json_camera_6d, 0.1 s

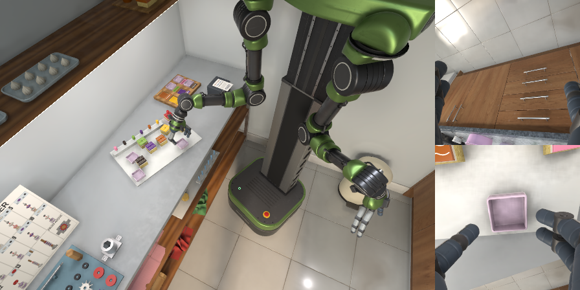R -200 -36 1332, 3 59 81, 73 -57 39, 64, tips 0 -41 145, 12 40 147, -12 40 147. L 557 282 896, 11 87 48, 84 -34 42, 126, tips 0 75 145, 12 -74 147, -12 -74 147. Base. Camera 1119, -3 -59 -81
{"right": {"position": [-0.200, -0.036, 1.332], "rotation": [-0.686, -0.575, 0.445, 0.727, -0.567, 0.387], "gripper": 0.064, "thumb": [0.000, -0.041, 0.145], "index": [0.012, 0.040, 0.147], "middle": [-0.012, 0.040, 0.147]}, "left": {"position": [0.557, 0.282, 0.896], "rotation": [-0.525, -0.362, 0.770, 0.844, -0.338, 0.416], "gripper": 0.126, "thumb": [0.000, 0.075, 0.145], "index": [0.012, -0.074, 0.147], "middle": [-0.012, -0.074, 0.147]}, "base": [0.000, 0.000, 0.000]}

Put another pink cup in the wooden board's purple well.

{"right": {"position": [-0.201, -0.037, 1.332], "rotation": [-0.680, -0.580, 0.449, 0.733, -0.563, 0.383], "gripper": 0.064, "thumb": [0.000, -0.041, 0.145], "index": [0.012, 0.040, 0.147], "middle": [-0.012, 0.040, 0.147]}, "left": {"position": [0.557, 0.282, 0.896], "rotation": [-0.525, -0.362, 0.770, 0.844, -0.338, 0.416], "gripper": 0.126, "thumb": [0.000, 0.075, 0.145], "index": [0.012, -0.074, 0.147], "middle": [-0.012, -0.074, 0.147]}, "base": [0.000, 0.000, 0.000]}
